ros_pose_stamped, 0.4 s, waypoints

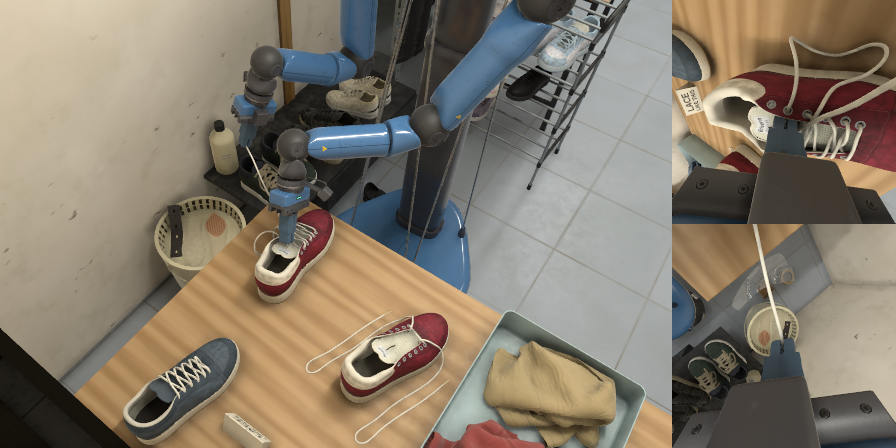R 410 -318 972, 33 -15 -93, 83 -42 36, 3. L 559 -85 909, 48 21 -85, -88 8 -47, 2. Base. Camera 1162 424 2039, -50 -31 -81, -55 84 2
right_pose: {position: {x: 0.4104, y: -0.3179, z: 0.9723}, orientation: {x: 0.837, y: 0.515, z: 0.104, w: 0.151}}
right_gripper: {position: 0.0026}
left_pose: {position: {x: 0.5591, y: -0.0850, z: 0.9085}, orientation: {x: -0.670, y: 0.692, z: -0.096, w: 0.253}}
left_gripper: {position: 0.0019}
base: {forward: 0.0000, left: 0.0000, turn_left: 0.000}

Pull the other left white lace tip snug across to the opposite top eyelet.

right_pose: {position: {x: 0.4105, y: -0.3179, z: 0.9723}, orientation: {x: 0.837, y: 0.515, z: 0.103, w: 0.151}}
right_gripper: {position: 0.0000}
left_pose: {position: {x: 0.5603, y: -0.0809, z: 0.9083}, orientation: {x: -0.668, y: 0.692, z: -0.093, w: 0.256}}
left_gripper: {position: 0.0002}
base: {forward: 0.0000, left: 0.0001, turn_left: 0.000}
